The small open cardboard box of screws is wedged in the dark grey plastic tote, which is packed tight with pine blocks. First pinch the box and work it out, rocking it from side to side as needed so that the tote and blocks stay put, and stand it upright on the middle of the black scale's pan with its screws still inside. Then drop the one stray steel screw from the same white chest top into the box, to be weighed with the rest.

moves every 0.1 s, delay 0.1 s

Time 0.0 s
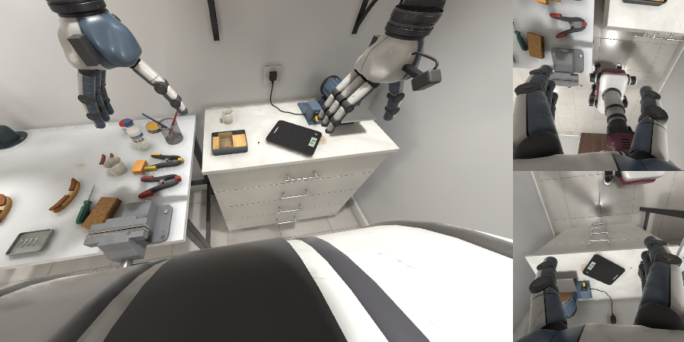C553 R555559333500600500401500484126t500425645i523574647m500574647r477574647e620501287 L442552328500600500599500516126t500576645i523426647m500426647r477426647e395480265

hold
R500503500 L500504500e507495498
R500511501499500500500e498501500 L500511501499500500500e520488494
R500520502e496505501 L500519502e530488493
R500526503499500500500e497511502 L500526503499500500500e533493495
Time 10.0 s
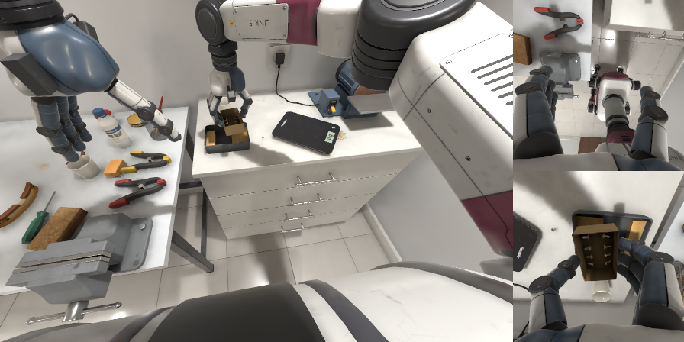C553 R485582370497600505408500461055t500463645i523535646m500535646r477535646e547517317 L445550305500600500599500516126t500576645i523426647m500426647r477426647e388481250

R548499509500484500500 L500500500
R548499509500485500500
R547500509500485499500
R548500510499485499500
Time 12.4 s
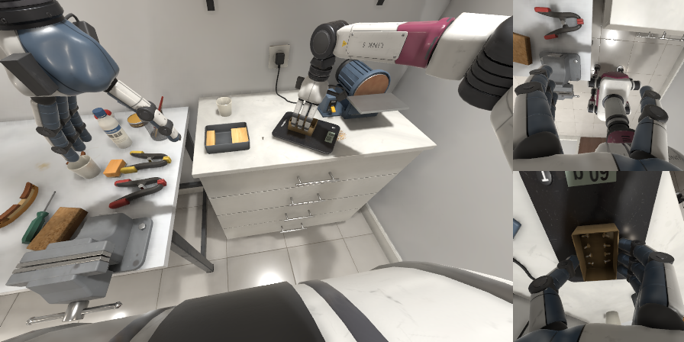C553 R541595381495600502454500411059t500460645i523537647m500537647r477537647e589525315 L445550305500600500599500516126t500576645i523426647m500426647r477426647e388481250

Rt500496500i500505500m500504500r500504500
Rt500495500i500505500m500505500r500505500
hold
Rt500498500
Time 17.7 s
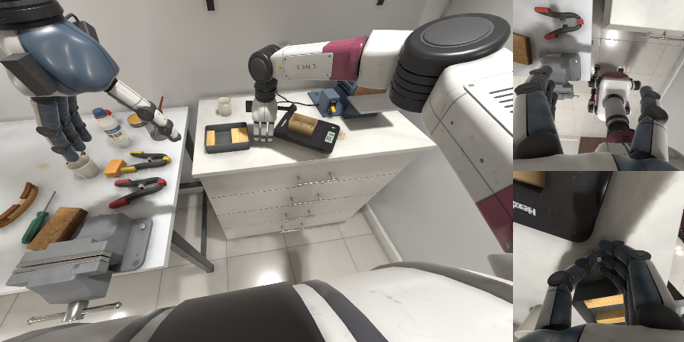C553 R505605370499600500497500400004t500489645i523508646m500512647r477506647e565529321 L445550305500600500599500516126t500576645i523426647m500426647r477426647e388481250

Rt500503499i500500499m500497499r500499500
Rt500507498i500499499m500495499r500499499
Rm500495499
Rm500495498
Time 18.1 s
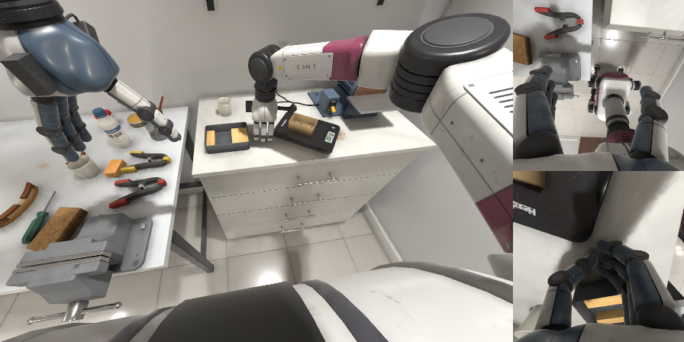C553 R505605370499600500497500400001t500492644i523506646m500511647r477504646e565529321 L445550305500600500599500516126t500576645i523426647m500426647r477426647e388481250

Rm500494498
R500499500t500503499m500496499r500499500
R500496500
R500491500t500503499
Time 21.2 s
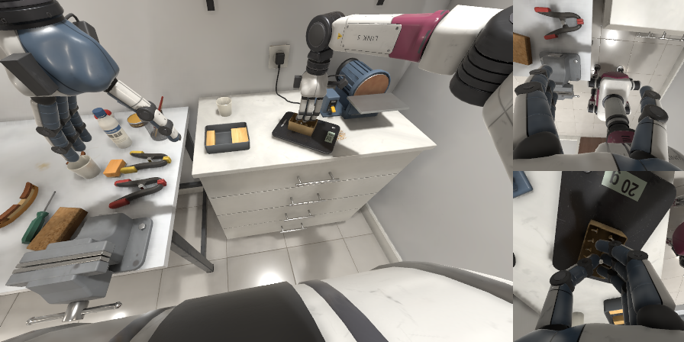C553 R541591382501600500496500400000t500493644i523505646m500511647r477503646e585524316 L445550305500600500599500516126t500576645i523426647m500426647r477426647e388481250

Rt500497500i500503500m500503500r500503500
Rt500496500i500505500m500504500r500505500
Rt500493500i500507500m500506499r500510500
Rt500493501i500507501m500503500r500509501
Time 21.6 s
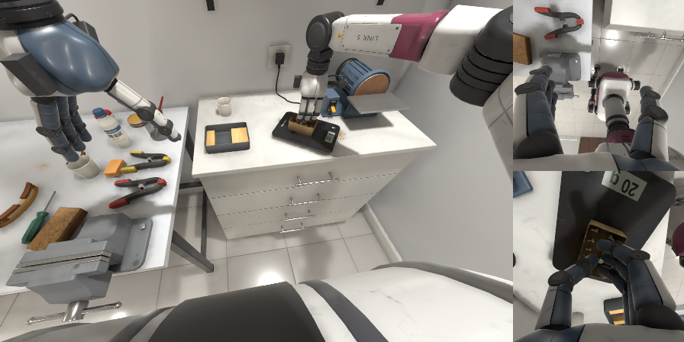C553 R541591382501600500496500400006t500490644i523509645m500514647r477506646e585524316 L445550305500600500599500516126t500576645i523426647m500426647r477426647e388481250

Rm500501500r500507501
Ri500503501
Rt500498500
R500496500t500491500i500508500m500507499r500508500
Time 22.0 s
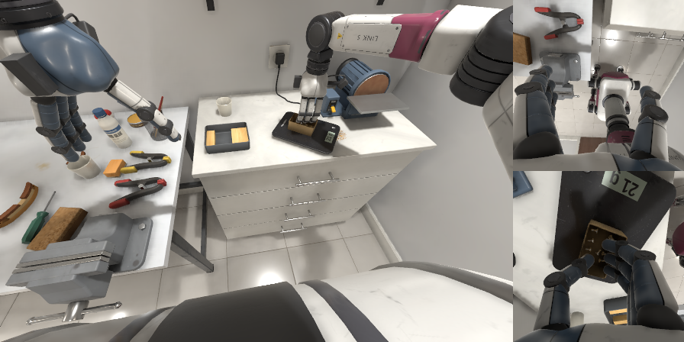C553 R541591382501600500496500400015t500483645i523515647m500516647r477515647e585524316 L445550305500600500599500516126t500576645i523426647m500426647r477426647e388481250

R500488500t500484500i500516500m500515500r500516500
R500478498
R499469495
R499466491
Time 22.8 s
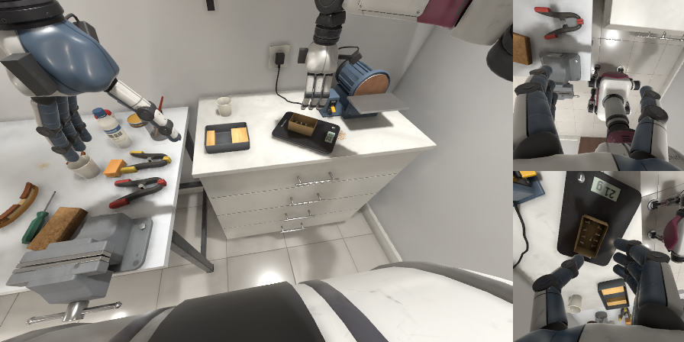C553 R540570375501600500496500400044t500468645i523531647m500530647r477530647e588514312 L445550305500600500599500516126t500576645i523426647m500426647r477426647e388481250

hold
hold
hold
hold
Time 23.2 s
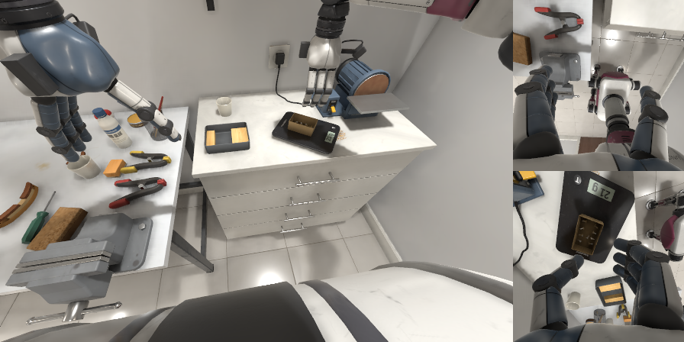C553 R540569374501600500496500400045t500468645i523531647m500530647r477530647e589513312 L445550305500600500599500516126t500576645i523426647m500426647r477426647e388481250

hold
hold
hold
hold
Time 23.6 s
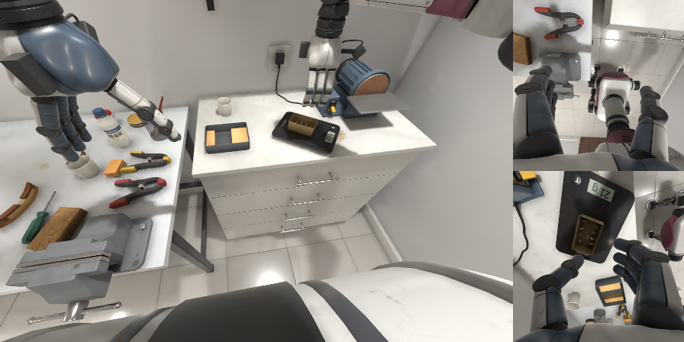C553 R540569374501600500496500400045t500468645i523531647m500530647r477530647e589513312 L445550305500600500599500516126t500576645i523426647m500426647r477426647e388481250

hold
hold
hold
hold
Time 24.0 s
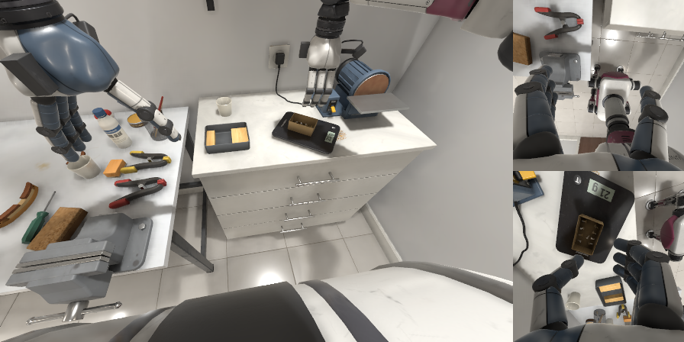C553 R540569374501600500496500400045t500468645i523531647m500530647r477530647e589513312 L445550305500600500599500516126t500576645i523426647m500426647r477426647e388481250

done
